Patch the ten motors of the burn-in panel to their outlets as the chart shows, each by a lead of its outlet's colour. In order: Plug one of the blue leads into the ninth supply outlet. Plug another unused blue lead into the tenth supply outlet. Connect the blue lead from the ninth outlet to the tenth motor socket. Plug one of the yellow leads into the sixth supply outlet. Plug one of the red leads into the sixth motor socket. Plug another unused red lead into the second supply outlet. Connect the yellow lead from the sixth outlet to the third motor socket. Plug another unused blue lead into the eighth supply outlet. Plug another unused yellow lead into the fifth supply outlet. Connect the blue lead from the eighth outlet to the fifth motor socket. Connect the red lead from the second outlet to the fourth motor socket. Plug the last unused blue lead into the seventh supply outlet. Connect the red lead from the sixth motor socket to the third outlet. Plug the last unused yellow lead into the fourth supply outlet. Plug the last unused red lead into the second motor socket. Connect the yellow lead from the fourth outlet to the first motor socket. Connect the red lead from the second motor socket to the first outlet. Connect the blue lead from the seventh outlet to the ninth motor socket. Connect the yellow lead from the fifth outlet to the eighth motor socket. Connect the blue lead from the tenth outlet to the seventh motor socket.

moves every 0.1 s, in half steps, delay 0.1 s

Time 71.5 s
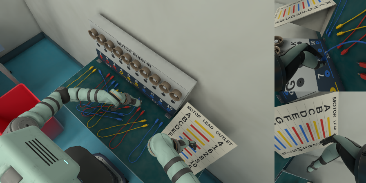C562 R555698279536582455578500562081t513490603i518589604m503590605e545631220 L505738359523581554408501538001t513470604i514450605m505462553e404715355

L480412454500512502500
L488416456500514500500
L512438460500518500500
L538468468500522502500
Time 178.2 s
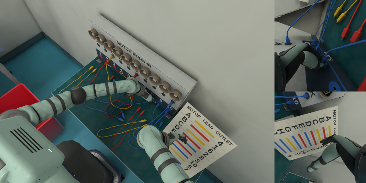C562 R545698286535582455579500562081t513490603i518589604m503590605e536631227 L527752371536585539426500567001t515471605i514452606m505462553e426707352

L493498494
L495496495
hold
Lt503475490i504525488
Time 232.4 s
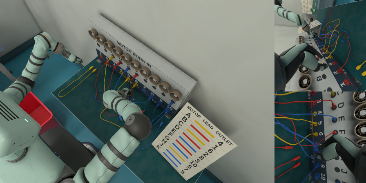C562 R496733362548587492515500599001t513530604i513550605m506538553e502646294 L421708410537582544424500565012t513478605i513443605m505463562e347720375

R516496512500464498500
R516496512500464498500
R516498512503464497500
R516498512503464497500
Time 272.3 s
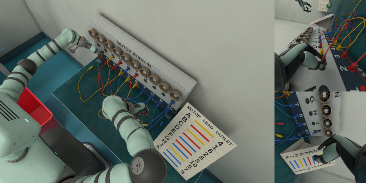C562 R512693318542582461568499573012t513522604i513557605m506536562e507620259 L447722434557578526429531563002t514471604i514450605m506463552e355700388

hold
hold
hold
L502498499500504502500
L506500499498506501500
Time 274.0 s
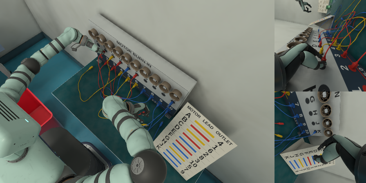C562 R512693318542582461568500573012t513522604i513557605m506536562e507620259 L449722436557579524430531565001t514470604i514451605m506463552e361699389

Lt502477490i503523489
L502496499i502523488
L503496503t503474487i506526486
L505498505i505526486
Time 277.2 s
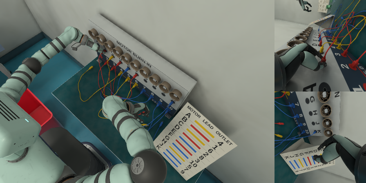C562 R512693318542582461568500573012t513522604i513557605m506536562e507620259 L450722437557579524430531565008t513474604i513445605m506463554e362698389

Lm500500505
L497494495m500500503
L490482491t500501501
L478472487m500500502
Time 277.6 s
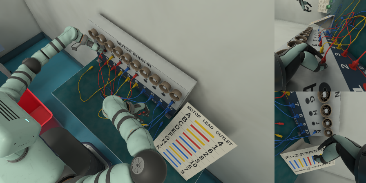C562 R512693318542582461568500573012t513522604i513557605m506536562e507620259 L449722437557579524430531565011t513477604i513443605m506464559e362698389

L465472475504502501500
L457484465505502505500m499500502
L454514467511500513500m499500502
L455544475518500519500
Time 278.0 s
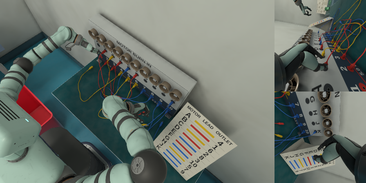C562 R512693318542582461568500573012t513522604i513557605m506536562e507620259 L441718432554580527429526566012t512478605i513443605m505464561e352698389

L457554482520500521500e457500490
L461550483520500521500
L469538484517502516500
L478526489512502511500
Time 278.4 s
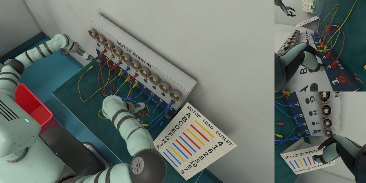C562 R512693318542582461568500573012t513522604i513557605m506536562e507620259 L432730429542582539427505568012t512478605i513443605m505464562e340698386

L489512493
hold
hold
hold
B500505500
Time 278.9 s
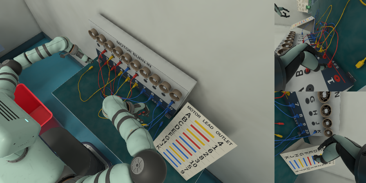C562 R512693318542582461568500573012t513522604i513557605m506536562e507620259 L430733428539582542427500568012t512478605i513443605m505464562e338698385

L499496498 B499516498
B499528496
B499531496
B499524497
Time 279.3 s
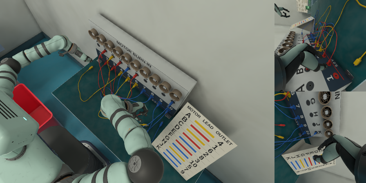C562 R508694320541582461569500573012t513522604i513557605m506536562e502620263 L427732431539582542427499569012t512478605i513443605m505464562e333698390

hold
L511492488501500502500
hold
hold
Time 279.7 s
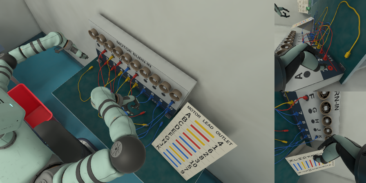C562 R501693326542582461569500572012t513522604i513557605m506536562e497620265 L421734436540582541428500569012t512478605i513443605m505464562e329698394

hold
hold
hold
hold
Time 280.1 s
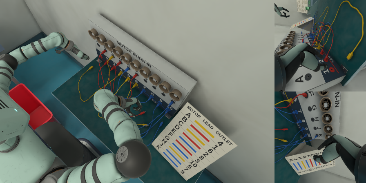C562 R503693325542582461569500572012t513522604i513557605m506536562e497620266 L422733436540582541428500569012t512478605i513443605m505464562e329698394

hold
L503494495
L500504498
L499526498
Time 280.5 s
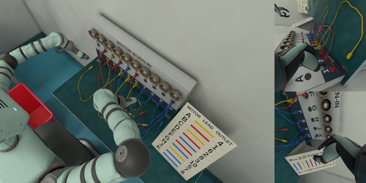C562 R503693324542582461569500572012t513522604i513557605m506536562e497620266 L422733435539582542428500569012t512478605i513443605m505464562e329698394

L501546496
L503562495
L501572496
L501574496
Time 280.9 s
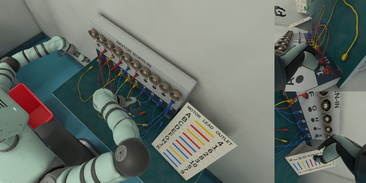C562 R502693325542582461569500572012t513522604i513557605m506536562e497620266 L422743435540582541428500569012t512478605i513443605m505464562e331704392

L500570498
L499556498
L499536498
L499516498
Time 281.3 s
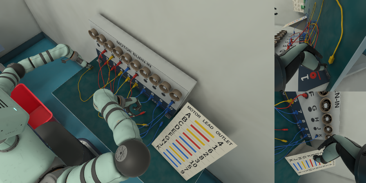C562 R503693325542582461569500572012t513522604i513557605m506536562e497620266 L422759435540582541428500569012t512478605i513443605m505464562e334712389

hold
hold
L499506496
L499514498
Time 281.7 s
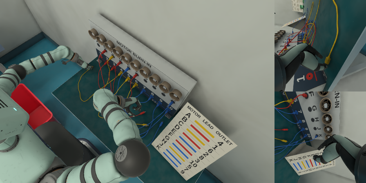C562 R503693325542582461569500572012t513522604i513557605m506536562e497620266 L422761435540582541428500569012t512478605i513443605m505464562e335713388

L499516498
L499514498
hold
hold
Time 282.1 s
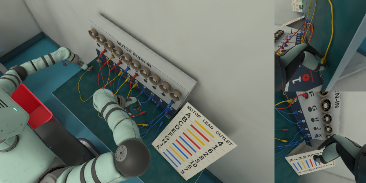C562 R503693325542582461569500572012t513522604i513557605m506536562e497620266 L422766435540582541428500569012t512478605i513443605m505464562e336715387

hold
L500496498t500494500i500505500
L500494498
Lt500494500i500506500
Lt501494500i501506500
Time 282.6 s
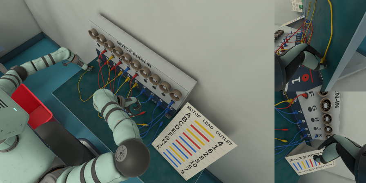C562 R503693325542582461569500572012t513522604i513557605m506536562e497620266 L422766435539582541428500569007t512474605i513447606m505464562e336715387

Lt500495500i501506500
Lt501496499i501504499
Lt501490496i502510496m500500498
Lt502484493i503515493m500500497
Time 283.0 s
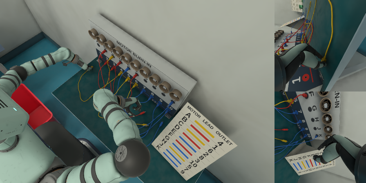C562 R503693325542582461569500572012t513522604i513557605m506536562e497620266 L422765435540582542428500569003t513472605i513450606m505464562e336715387

Lt502483493i503516493
L499492498t502482493i502518492m500500497
L499472498t502479491i502521490
L500444498t503479491i502522490m501500497
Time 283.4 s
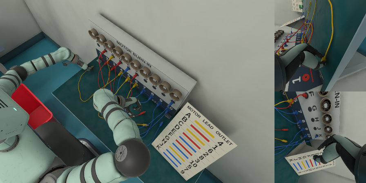C562 R503693325542582461569500572012t513522604i513557605m506536562e497620266 L422765435539582541428500569001t512470604i515450605m505464559e336715387

L500418498
L502404499499500498500m500500497
L509402504494498492500
L516404510489498487500e508462520
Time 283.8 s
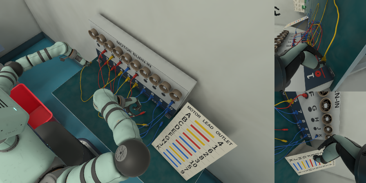C562 R502693325542582461569500572012t513522604i513557605m506536562e497620266 L422749435540582542428500569000t512470604i515451605m506463556e332708390

L522412513485498484500t504479491m500499498
L527416517482498479500
L530422519481498477500
L532432522482496479500
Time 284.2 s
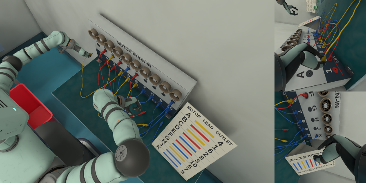C562 R503693325542582461569500572012t513522604i513557605m506536562e497620266 L427730438549581533427516567001t512470604i515451605m505463553e335701394

L529462525489498487500
L527492525496498493500
L517500514
hold
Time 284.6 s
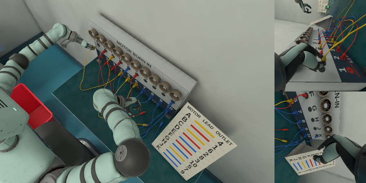C562 R503693325542582461569500572012t513522604i513557605m506536562e497619266 L434722444557578526429531563001t512470604i515451605m505462553e344700396

L499496498
Lt505479491
hold
L502498499500496502500
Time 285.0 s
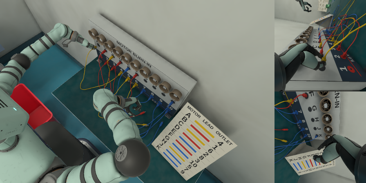C562 R502693325542582461569499572012t513522604i513557605m506536562e497619266 L434722445557578527429531563001t512470604i515451605m505462553e345700397

L504498501498492501500
L503496503498492501500
L504496501497492503500
L502496500
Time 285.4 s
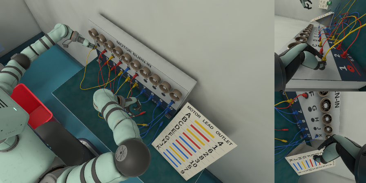C562 R503693325542582461569500572012t513522604i513557605m506536562e497619266 L435722446555579528425531559001t513470604i515451605m505462553e345700397

L502496500
L504496501
L504496501t505479491
L504496501
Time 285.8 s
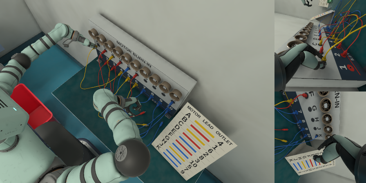C562 R503693325542582461569500572012t513522604i513557605m506536562e497619266 L436722446553580528424531557001t513470604i515451605m505462553e346699397

L504496501
L502496500
hold
hold
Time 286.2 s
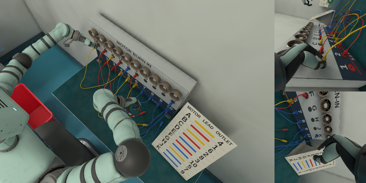C562 R503693325542582461569499572012t513522604i513557605m506536562e497619266 L437722447553580528424531557001t514470604i515451605m505462553e347699397

hold
L501498502t505475488i503526486
L503498505t506474487i504527485
L503498507
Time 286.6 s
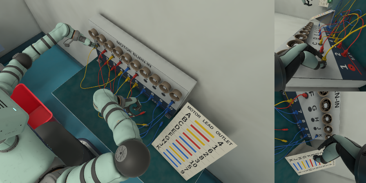C562 R503693325542582461569500572012t513522604i513557605m506536562e497620266 L437722447554580528424531557001t514470604i515451605m505462553e348699397

L502498509t505474487
L500500508500498500500
hold
hold
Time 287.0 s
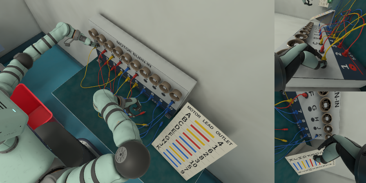C562 R503693324542582461569499572012t513522604i513557605m506536562e497620266 L437722448554580528424531558000t516470604i513451605m505462553e349699397

Lt502474487
hold
L498502508
L500504510
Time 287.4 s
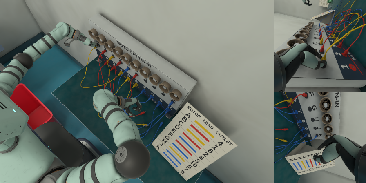C562 R503693324542582461569499572012t513522604i513557605m506536562e497620266 L437722448554580528424531558000t516470604i513451605m505462553e349699397

L502504511
L505502514
L507502516
L507504516
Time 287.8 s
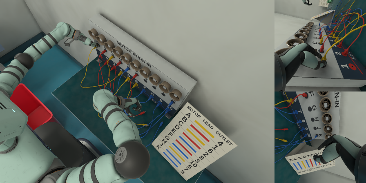C562 R502693324542582461569499572012t513522604i513557605m506536562e497620266 L438722448554580528424531558001t516470604i513451605m505462553e351698397

L503502513
L500502508t500474487
L498498501
L494496492
